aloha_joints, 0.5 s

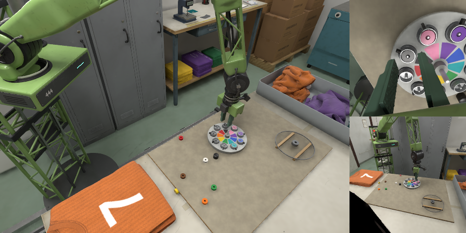R joints -12 61 102 0 16 -37, 842 171 51, 0 0 -100, 76 -65 0, 31. Torso joints 849. Base. Camera 779 -555 741, -18 71 -68, 97 24 -1
[-0.215, 1.068, 1.789, 0.000, 0.286, -0.651, 0.30, 0.849, 0.000, 0.000, 0.000]

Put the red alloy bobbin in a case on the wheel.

[-0.182, 1.020, 1.979, 0.001, 0.144, -0.685, 0.31, 0.849, 0.000, 0.000, 0.000]
